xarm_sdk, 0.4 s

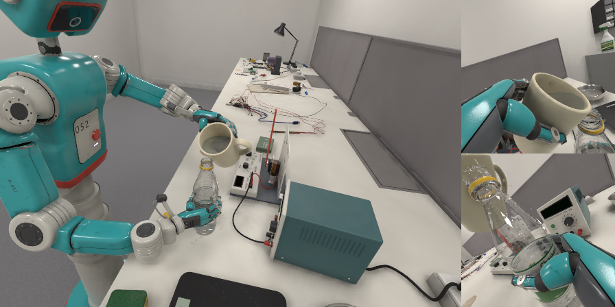R 402 -52 99, 8 100 -2, 100 -8 5, 52, tips 14 0 82, 13 63 82, 3 62 83, -8 63 80, -19 69 67. L 416 -6 239, 43 -62 -66, -89 -14 -44, 63, tips 9 8 81, 14 -71 80, 2 -70 83, -9 -69 81, -18 -69 67. Camera 483 -479 493, -6 85 -52, 99 12 8
right.set_servo_cartesian([401.8, -52.1, 98.7, 109.4, -86.9, 155.9])
right.set_gripper_position(702)
right.move_thumb(13.7, 0.3, 82.1)
right.move_index(13.2, 63.2, 82.3)
right.move_middle(2.8, 61.9, 82.9)
right.move_ring(-8.3, 63.2, 80.2)
right.move_little(-18.7, 68.8, 67.3)
left.set_servo_cartesian([416.4, -5.7, 238.8, -146.2, -37.6, -103.2])
left.set_gripper_position(850)
left.move_thumb(9.5, 7.8, 80.8)
left.move_index(13.6, -70.6, 80.4)
left.move_middle(2.3, -70.3, 82.9)
left.move_ring(-8.6, -69.0, 81.2)
left.move_little(-18.2, -69.3, 67.0)

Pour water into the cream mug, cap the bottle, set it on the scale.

right.set_servo_cartesian([402.0, -51.6, 98.3, 109.8, -87.1, 155.5])
right.set_gripper_position(498)
right.move_thumb(14.4, 46.2, 68.1)
right.move_index(13.2, 36.4, 79.5)
right.move_middle(2.7, 44.2, 79.9)
right.move_ring(-8.1, 57.1, 80.4)
right.move_little(-18.6, 68.6, 67.3)
left.set_servo_cartesian([416.2, -5.7, 239.7, -146.1, -37.5, -103.3])
left.set_gripper_position(714)
left.move_thumb(11.5, -30.2, 77.8)
left.move_index(13.7, -48.6, 82.4)
left.move_middle(3.2, -50.3, 82.4)
left.move_ring(-8.4, -59.2, 83.0)
left.move_little(-18.1, -69.3, 67.0)
